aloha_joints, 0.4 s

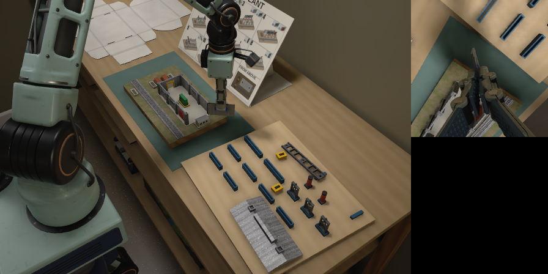R joints -43 40 -34 104 30 46 35, 500 143 131, 0 0 -100, -66 -76 0, 2. Torso joints 424. Base. Camera 22 -524 871, 37 58 -73, 83 -55 -2
[-0.748, 0.698, -0.593, 1.808, 0.521, 0.795, 0.605, 0.01, 0.424, 0.000, 0.000, 0.000]

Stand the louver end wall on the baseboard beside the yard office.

[-0.772, 0.661, -0.529, 1.811, 0.446, 0.788, 0.444, 0.00, 0.424, 0.000, 0.000, 0.000]
